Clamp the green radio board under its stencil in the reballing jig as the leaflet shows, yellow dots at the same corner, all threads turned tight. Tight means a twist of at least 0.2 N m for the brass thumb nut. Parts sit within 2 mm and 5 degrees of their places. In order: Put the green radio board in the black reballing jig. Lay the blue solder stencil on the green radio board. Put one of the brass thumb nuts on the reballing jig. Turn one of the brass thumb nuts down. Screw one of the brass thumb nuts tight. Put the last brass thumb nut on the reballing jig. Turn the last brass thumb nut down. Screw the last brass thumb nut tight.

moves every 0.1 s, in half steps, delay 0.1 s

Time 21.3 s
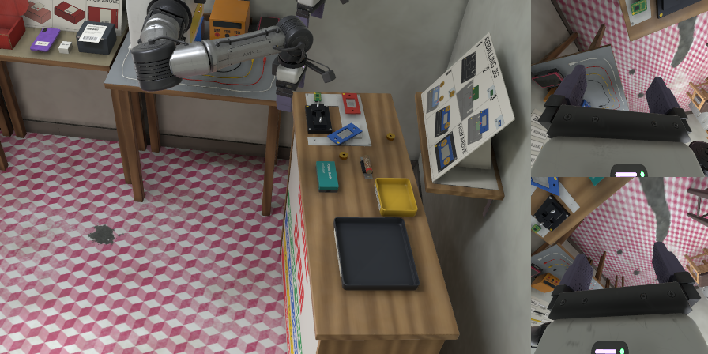C545 R526739564504600502466503406094e446700540 L546751674501600497450498413094e539703757

hold
B500500497
B499500489
B497500478
B496500467
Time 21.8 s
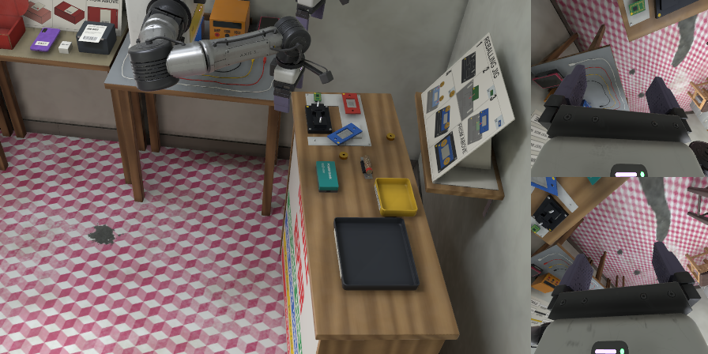C545 R522739562504600502463503407094e442700539 L545751671501600497448498415094e541703754

B495500457
B494500447
B493499438
B492499431
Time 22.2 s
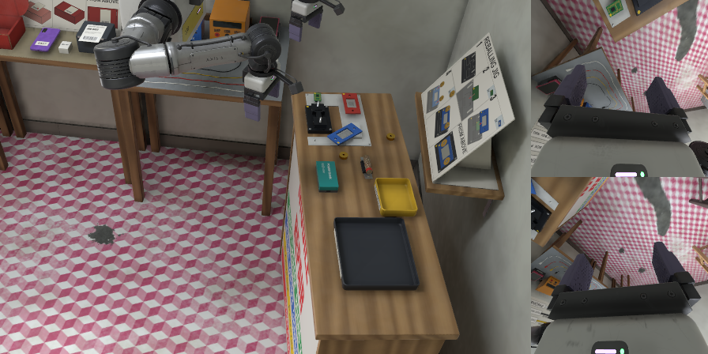C545 R504739553504600501452503412094e425700540 L541751658500600497438498422094e545703744

B491499425
B490498420
B490497418
B490496416
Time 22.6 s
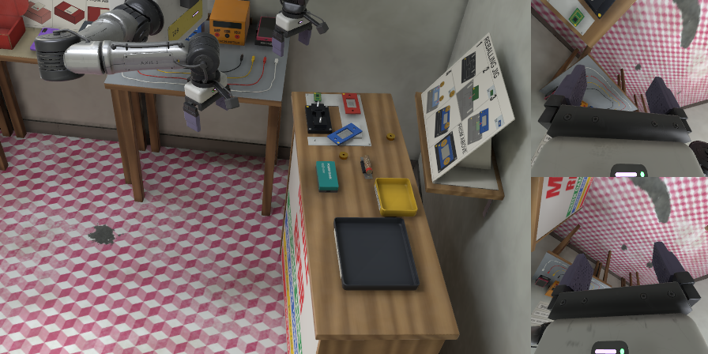C545 R470739541504600500434503425094e391700545 L528751636500600497422498437094e551703719

B491496417
B491496418
B492495421
B493495426
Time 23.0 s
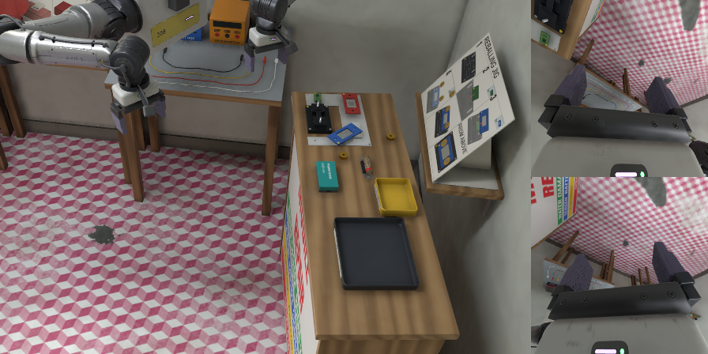C545 R430739536504600499418503442094e354700558 L509751614499600497410498457094e551703690

B493495433
B494496441
B496496450
B497497459
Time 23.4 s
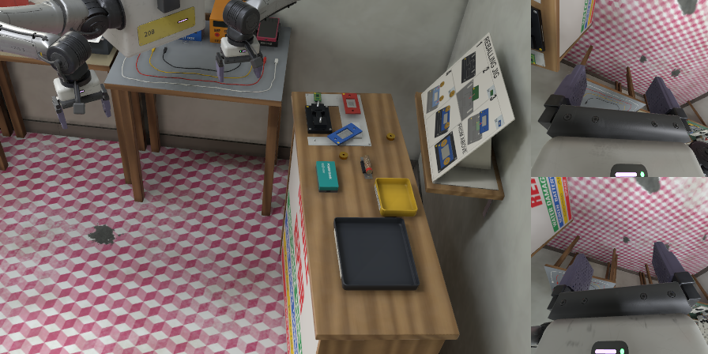C545 R398739538504600498409503459094e327700575 L490751600498600497403498475094e545703666

B498497469
B499498481
B499499492
hold
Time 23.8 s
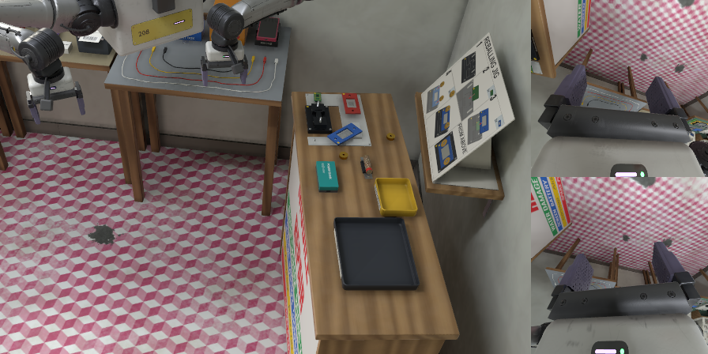C545 R385739540504600498406503466094e315700585 L482751595498600497402498482094e541703654

hold
hold
hold
hold
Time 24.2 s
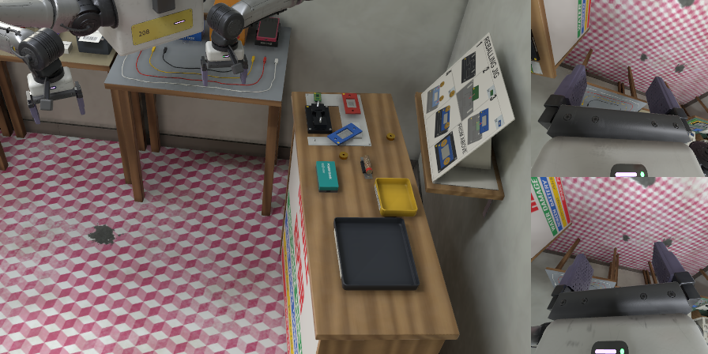C545 R385739540504600498406503466094e315700585 L482751595498600497402497482094e541703654

hold
L523508517493502499468
L546518536484504499500
L569528554478506501500
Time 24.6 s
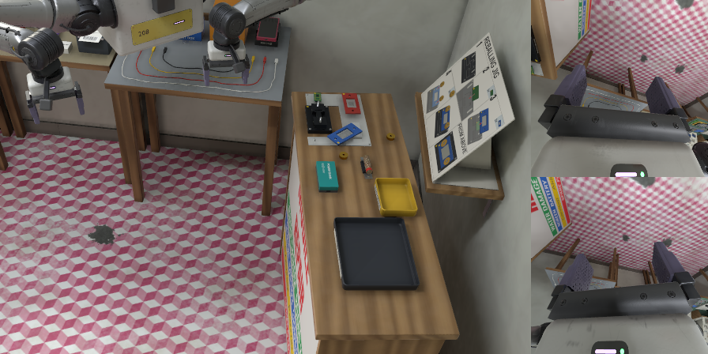C545 R385739540504600498406503466094e315700585 L485752597498600494401497483094e543703656

L577532561475506500500
L579532564472506499500
L579534564472506499500
L579536564474506498500e553544630
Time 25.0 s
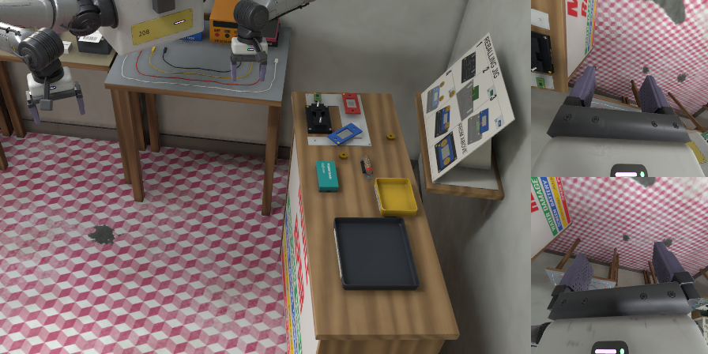C545 R385739540504600498406503466094e315700585 L500758609498597475401495488064e557710676

L581536563474506498500e540544635
L578536563474506498500e530548642
L578538563474506498500e518552649
L578540563474506498500
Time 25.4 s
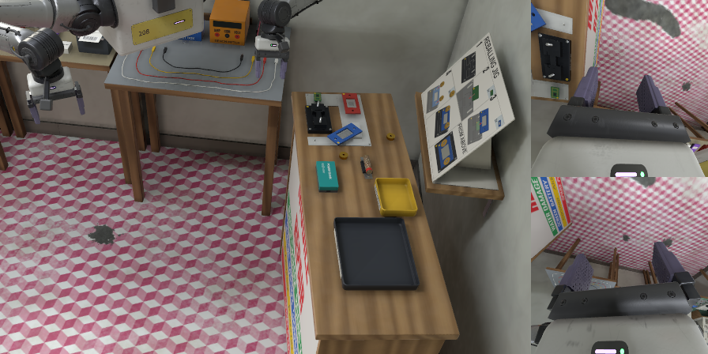C545 R385739540504600498406503466094e315700585 L517766622497590457400494494062e567719704

L578540563476504497500
L577540561476504497500
L577542561473506496500
L577544564473506496500
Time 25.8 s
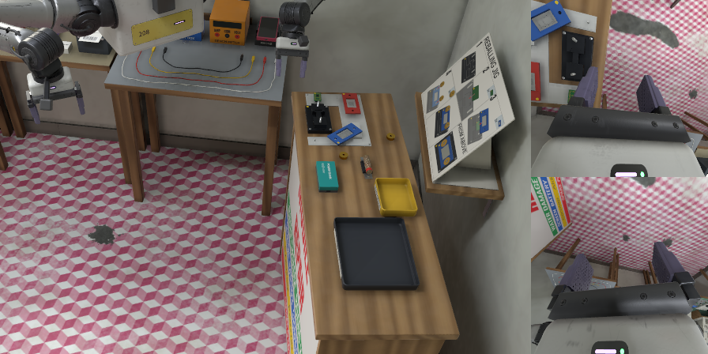C545 R385739540504600498406503466094e315700585 L533774635497581442400495499062e565730734

L577544564475504495500
L576544562475504495500
L575544560475504495500
L563538550478502496500
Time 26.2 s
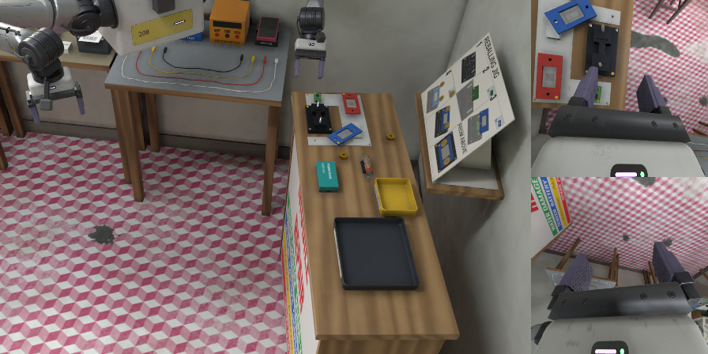C545 R385739540504600498406503466094e315700585 L550784649496567426400499503062e553736763

L550528539485502497500
L528518519492502498500
L510508506497500499500
L500504500
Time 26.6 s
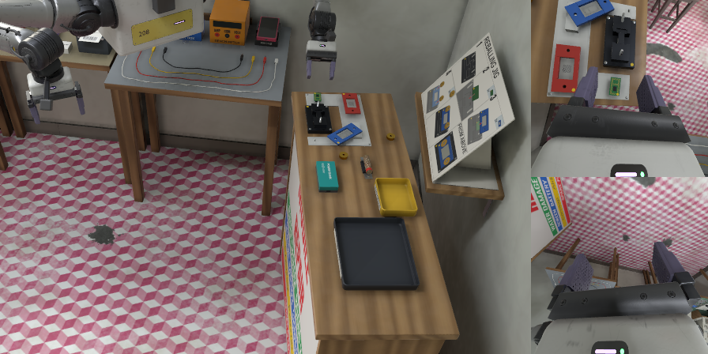C545 R385739540504600498406503466094e315700585 L557789654497562421400500504062e549736768

hold
hold
hold
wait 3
L499520489500500500476
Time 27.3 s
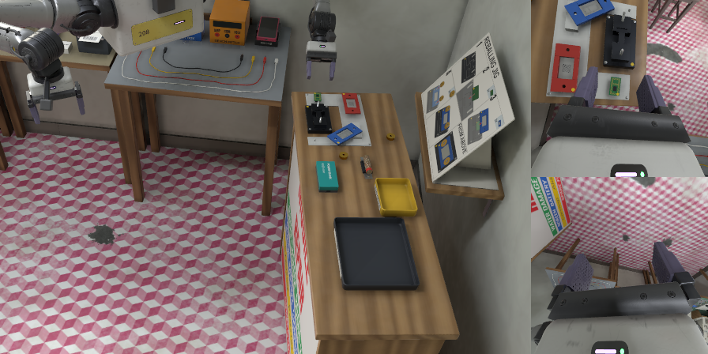C545 R385739540504600498406503466094e315700585 L557789654497562421400500504062e549736768

L499540480
L499552480
L500552491
L499546498
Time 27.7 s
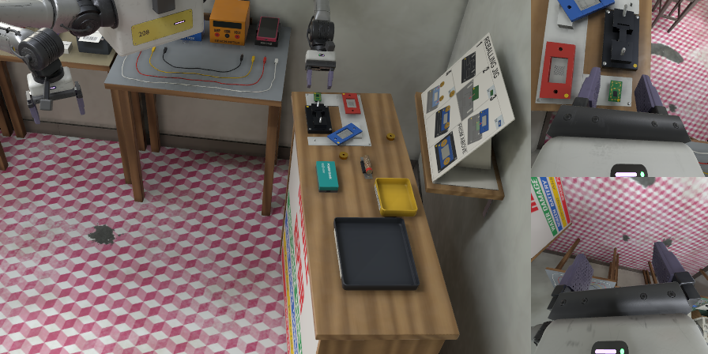C545 R385739540504600498406503466094e315700585 L557797651497562421400500504050e553736764

L501538502
L500528500
L500522500
L500512500
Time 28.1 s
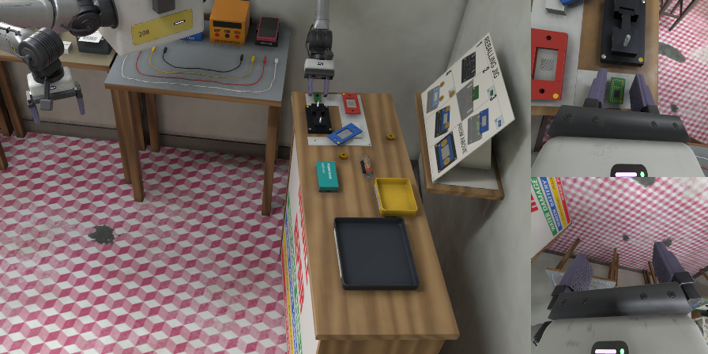C545 R385739540504600498406503466094e315700585 L557804651497562421400500504038e555738760

hold
hold
L500500500500500500475
hold
hold
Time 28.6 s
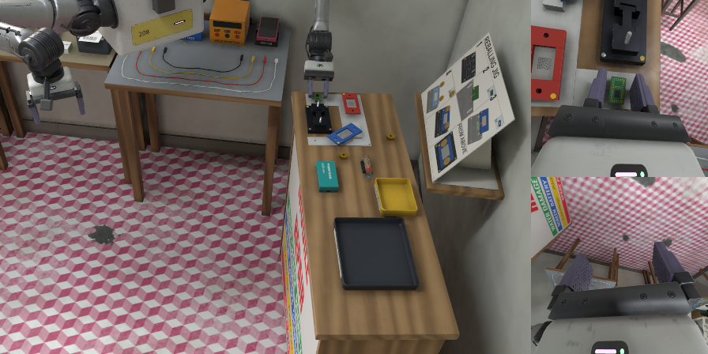C545 R385739540504600498406503466094e315700585 L557805651497562421400500504034e555738760

hold
hold
hold
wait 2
L500488500
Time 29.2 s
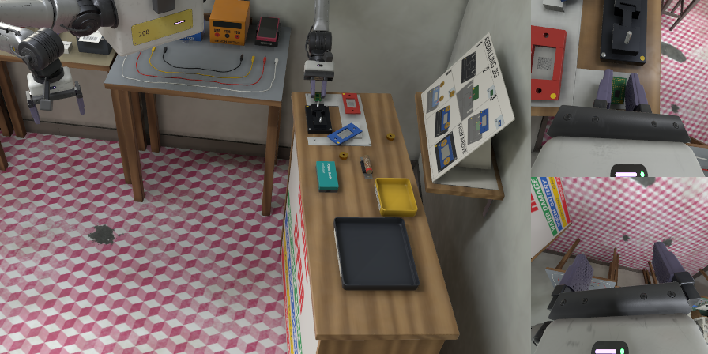C545 R385739540504600498406503466094e315700585 L557805651497562421400500504023e555738760

L500472500
L500454500
L502444495
L500446466500498500500
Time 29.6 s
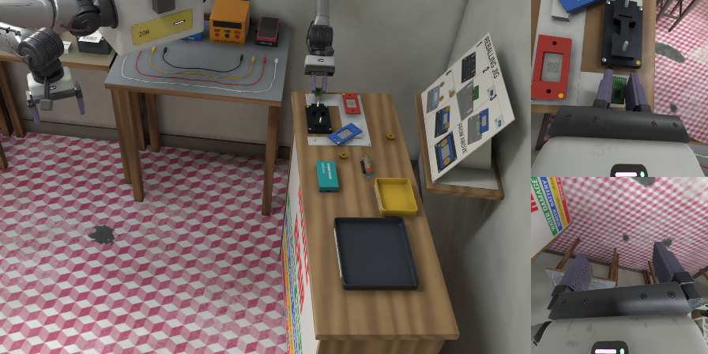C545 R385739540504600498406503466094e315700585 L557798651497562422400500504023e554737762

L499456435500496500500
L496474407500494500500e545502422
L497492400500494500500e548500402
L499508408500494500500e540502404
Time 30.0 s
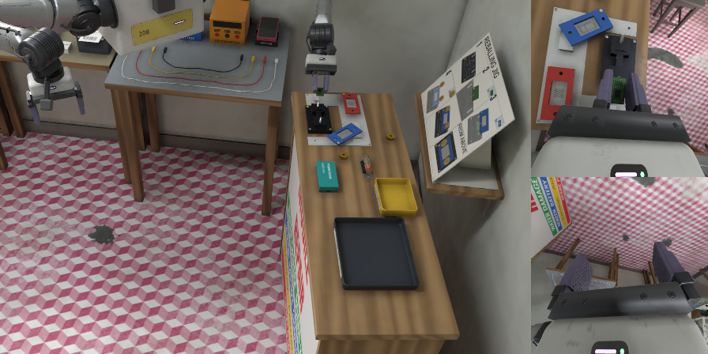C545 R385739540504600498406503466094e315700585 L556791637499562422400500501023e558737754

L498520424500494500500e529508419
L496536454e517514443
L499542480
L502532499
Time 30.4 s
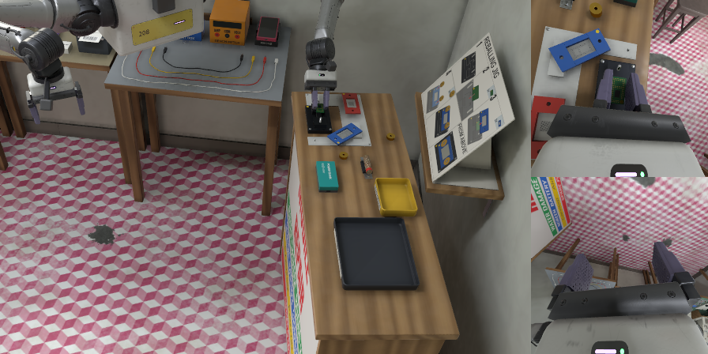C545 R385739540504600498406503466094e315700585 L556797624502562422400500498023e565739736

L501514502
L501504502
hold
hold
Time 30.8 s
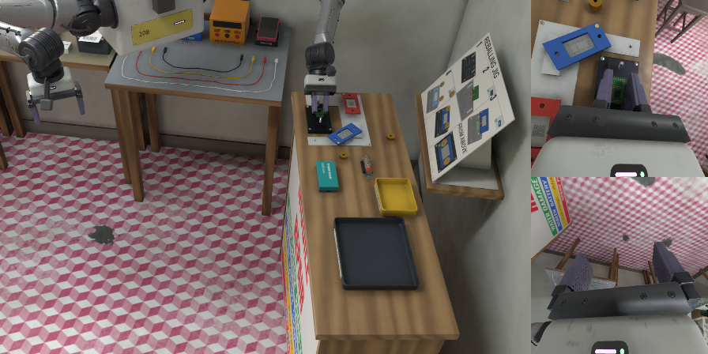C545 R385739540504600498406503466094e315700585 L556799624502562422400500498023e565740735

hold
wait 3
L500506500
L500510500500498500500
L498510501
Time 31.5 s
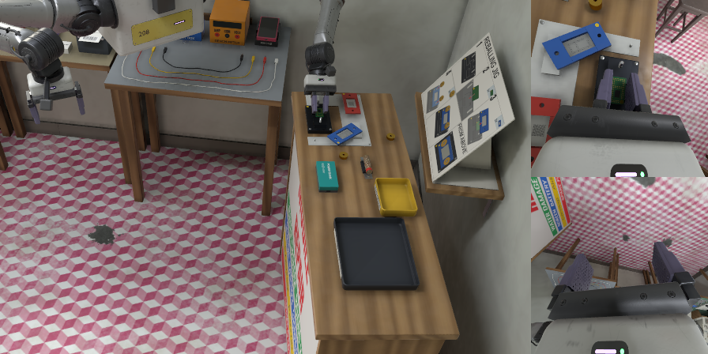C545 R385739540504600498406503466094e315700585 L556800624502562422400500498023e565741735

hold
L500502500
L499504498
L502504499
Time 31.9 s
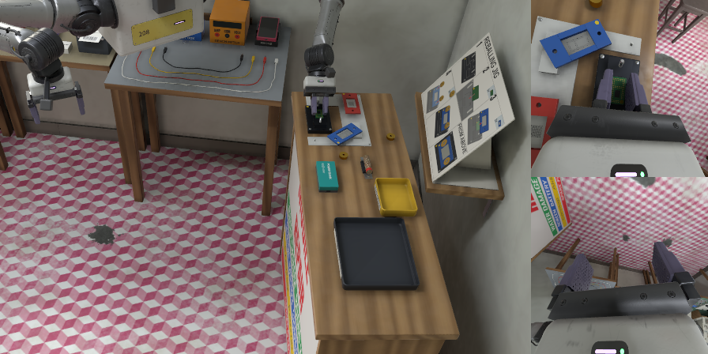C545 R385739540504600498406503466094e315700585 L556801624502562422400500497023e565741735

hold
L503502501
L501502502
hold
hold
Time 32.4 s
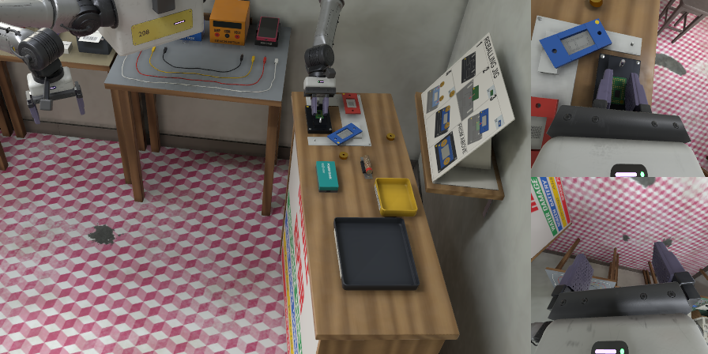C545 R385739540504600498406503466094e315700585 L556801624502562422400500497023e565741735

L498502501
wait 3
L500502500500500500510
L500502500500500500509
hold
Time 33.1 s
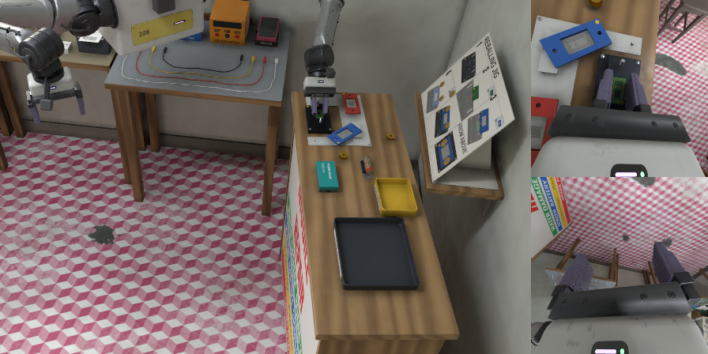C545 R385739540504600498406503466094e315700585 L556801624502562421400500497023e565741735

hold
L500500500
hold
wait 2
L500486500
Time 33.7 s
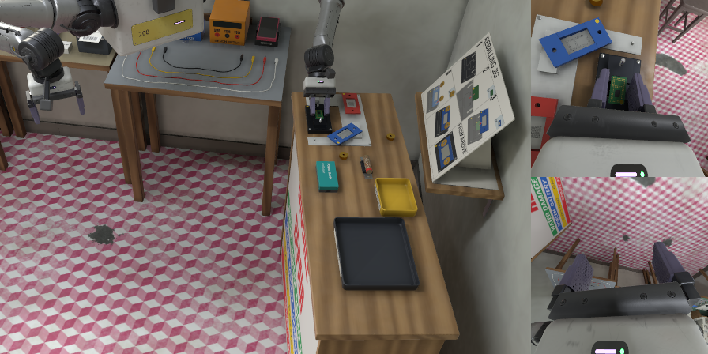C545 R385739540504600498406503466094e315700585 L556801624502562422400500497032e565741735

L500470500500498500500
L504458498500492500500
L506458494501484502529
L515470490504464503500
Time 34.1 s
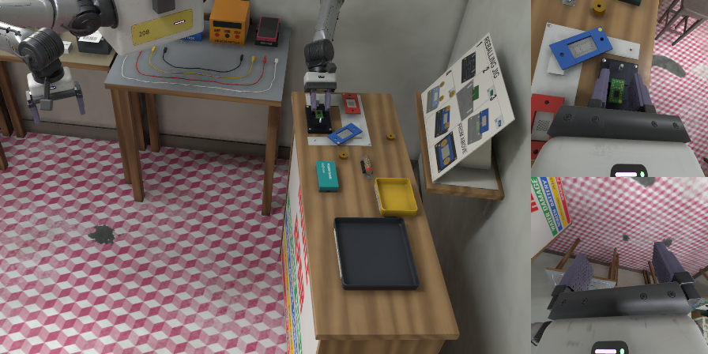C545 R385739540504600498406503466094e315700585 L557794624507562422400500491032e565740736

L523482483504446503500e507508467
L530490480504432503500e511508444
L533494480505426504500
L531496481505422504500
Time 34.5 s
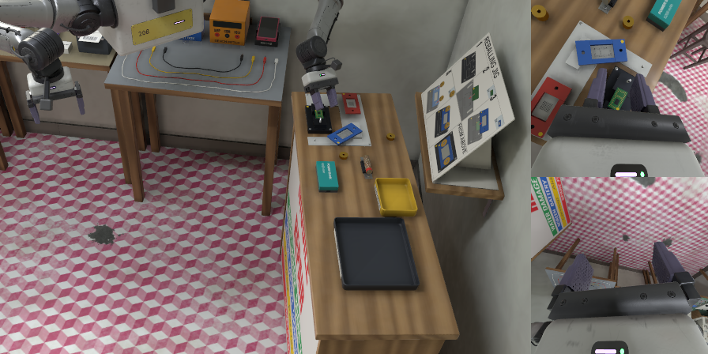C545 R385739540504600498406503466094e315700585 L562792621533565431410498456043e566741731

L530498484505422504500
L528500485505422504500
L528502485505422504500e499510401
L527502486505422504500
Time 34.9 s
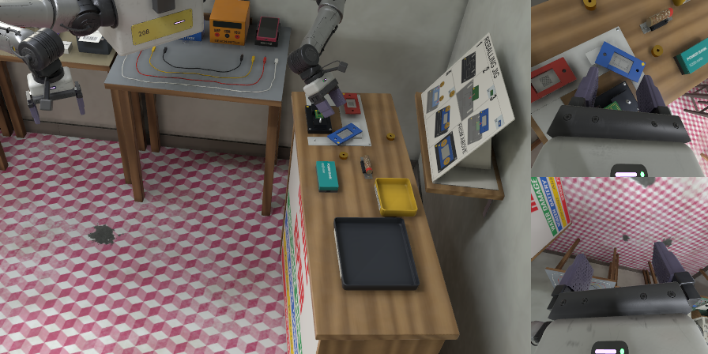C545 R385739540504600498406503466094e315700585 L568791617563569464453498412061e567745709

L526502484503422505500
L522504486502422508500
L520504487502424508500e482510415
L520506487501424506500e481490417
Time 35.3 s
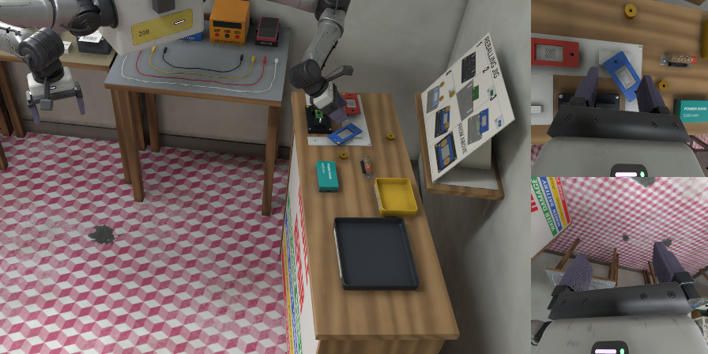C545 R385739540504600498406503466094e315700585 L573792614569572502506498400061e564747691

L519506485499424507500e479470414
L515508485498430505500e478464419
L514514488500440504500e477470435
L508528494499460503500e481492451
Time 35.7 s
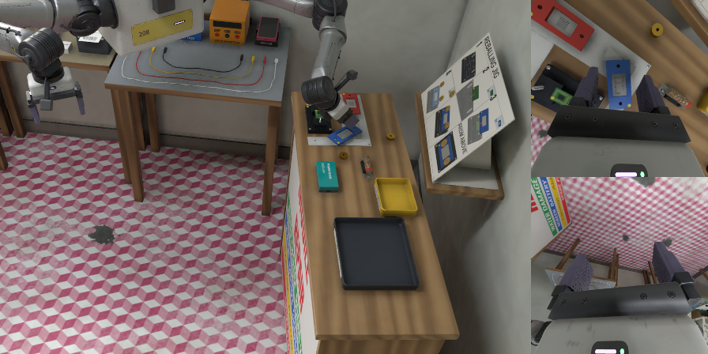C545 R385739540504600498406503466094e315700585 L576793612559575531549498413061e561743678

L503538496499478503500
L500530500
L500514500
hold
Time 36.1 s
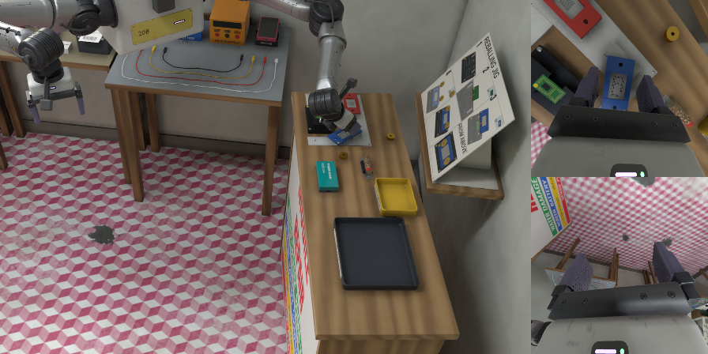C545 R385739540504600498406503466094e315700585 L577799611552575540561499421061e558743671

hold
hold
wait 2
L503516501
L505530502501498497500
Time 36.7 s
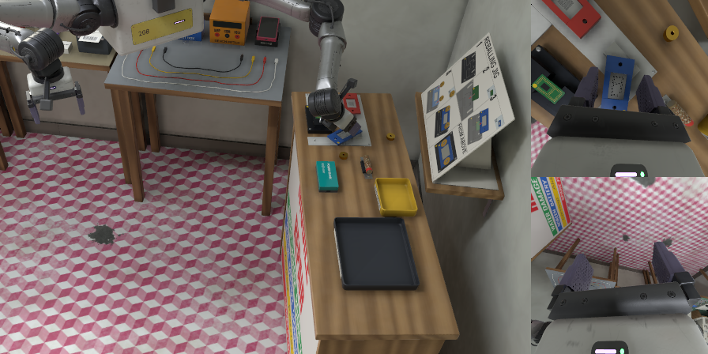C545 R385739540504600498406503466094e315700585 L577799611553575539561499421061e558743671

L504534503
L500526500
L500514500
hold
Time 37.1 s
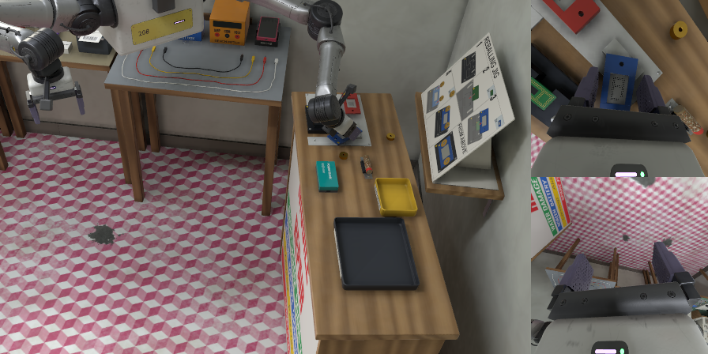C545 R385739540504600498406503466094e315700585 L578805611553575540562499421061e557746670

hold
L500500500500500500478
hold
hold
hold
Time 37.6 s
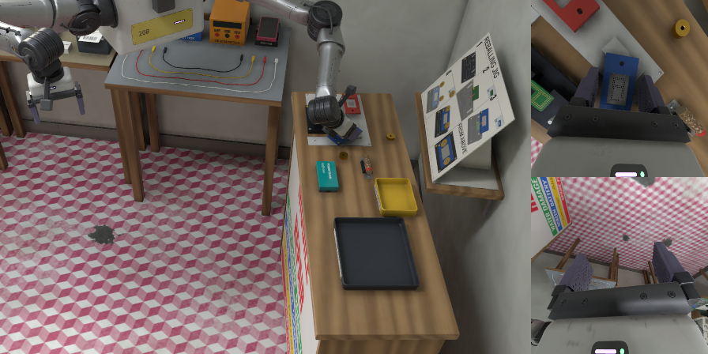C545 R385739540504600498406503466094e315700585 L578806611553575540562499421057e557747670

hold
hold
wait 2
L500486500
L500470500
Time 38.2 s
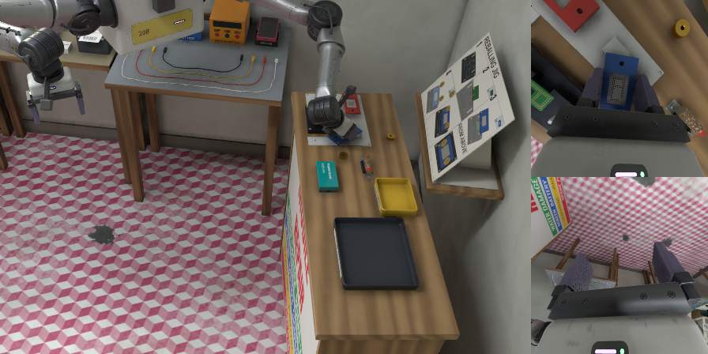C545 R385739540504600498406503466094e315700585 L578806611553575540562499421049e557747670

L500450500498502501500
L498442501500506500500
L495452503500522500500
L490468507501540502500
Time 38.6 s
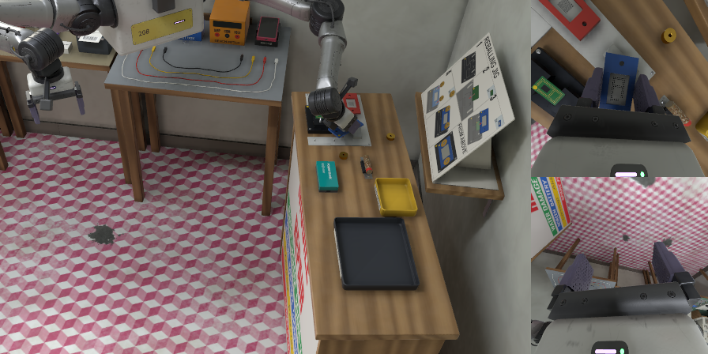C545 R385739540504600498406503466094e315700585 L578797611554575539560498420049e559742672

L486482512501558502500
L482490514500568500500
L480496513500574500500e523476569
L480496513501576502500
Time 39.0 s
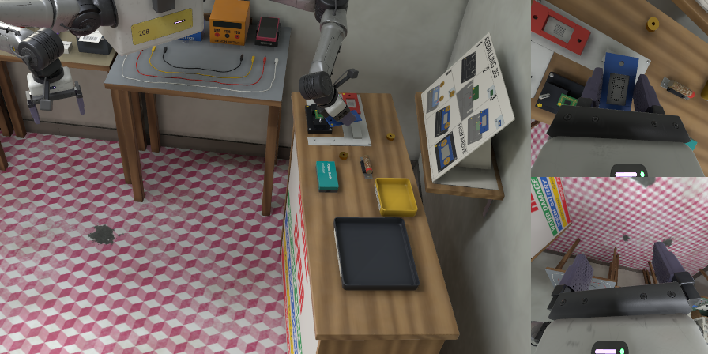C545 R385739540504600498406503466094e315700585 L575792613564575517527499404049e563738683

L480496513501576502500
L477498512501574502500
L473500514500574500500
L473500514500574500500e509492581
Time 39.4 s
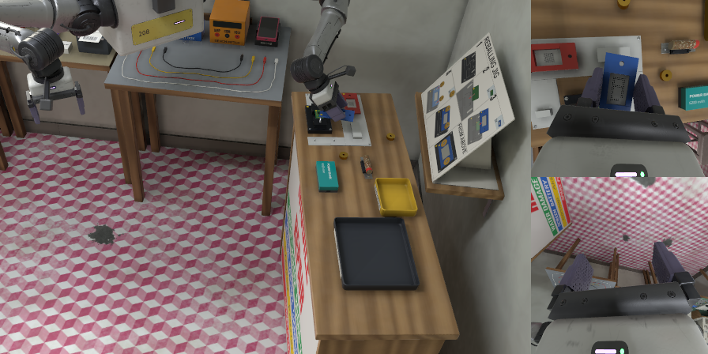C545 R385739540504600498406503466094e315700585 L570792616562576478467500406049e567735702

L473500514500576500500e503494582
L473502514501576502500e501496579
L470504516501574502500e499498575
Re500500500 L470504516501574502500e494494569
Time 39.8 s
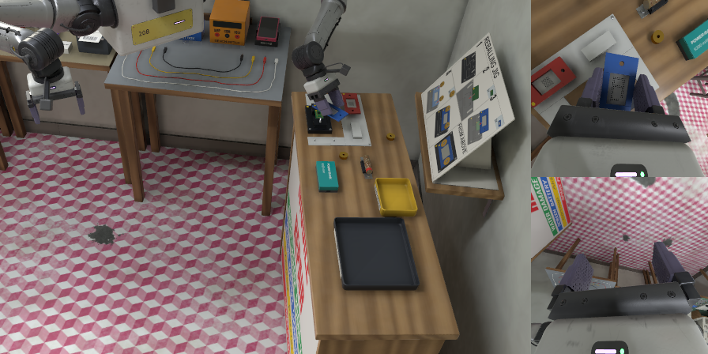C545 R385739540504600498406503466094e315700585 L565792618545576453428500431049e568734715

Re502500499 L471504518500574500500e492492561
L472504519500572500500e490490550
L477506517500560500500
L483508511501544502500
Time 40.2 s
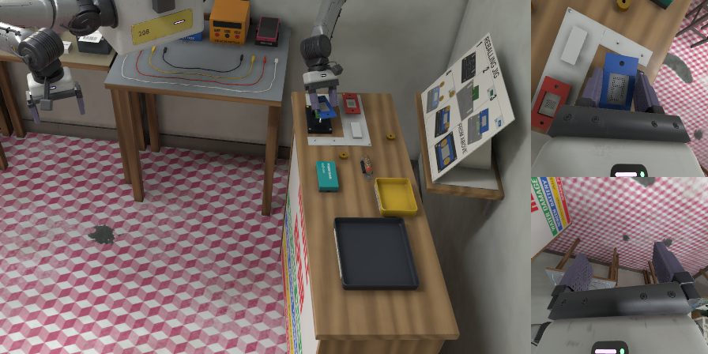C545 R385739540504600498406503466094e315700585 L558793623512576436402500482049e566732729

L491508505501524502500
L496504502
L500502500
hold
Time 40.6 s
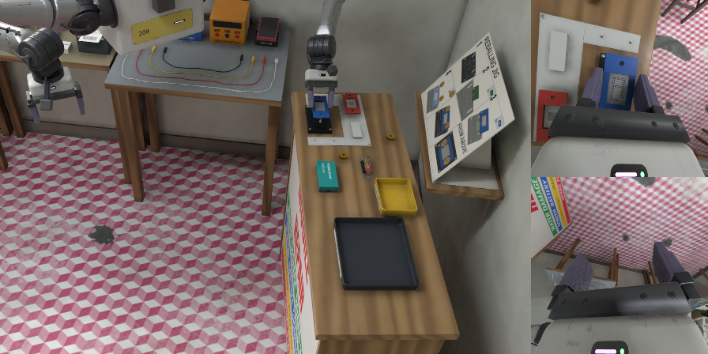C545 R385739540504600498406503466094e315700585 L556794624502576435400500497049e566731730

hold
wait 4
L500502500499500498500
L500506500
L500506500
